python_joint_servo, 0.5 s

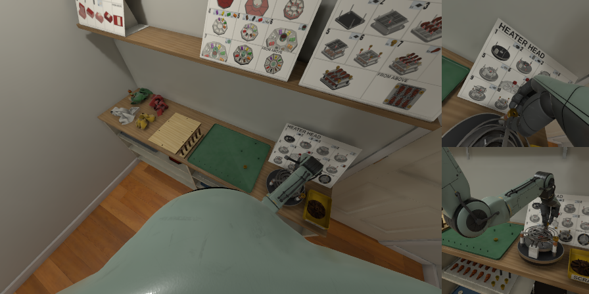R joints 57 18 89 6 -70 -9, 446 -497 1011, 1 0 -100, 66 -75 0, 17, tips 19 37 149, 30 73 150, 9 72 150, -14 50 69. Torso joints 839. Base. Camera 101 -6 1807, 56 -5 -83, -10 -100 0
arm.servo_j([1.001, 0.308, 1.554, 0.107, -1.223, -0.159])
arm.gripper.move(0.017)
arm.move_thumb(0.019, 0.037, 0.149)
arm.move_index(0.030, 0.073, 0.150)
arm.move_middle(0.009, 0.072, 0.150)
arm.move_ring(-0.014, 0.050, 0.069)
torso.move(0.839)
base.move(0.000, 0.000, 0.000)

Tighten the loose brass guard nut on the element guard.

arm.servo_j([0.845, 0.324, 1.533, -0.370, -1.324, 0.611])
arm.gripper.move(0.002)
arm.move_thumb(0.021, 0.050, 0.145)
arm.move_index(0.030, 0.066, 0.148)
arm.move_middle(0.008, 0.067, 0.147)
arm.move_ring(-0.014, 0.050, 0.068)
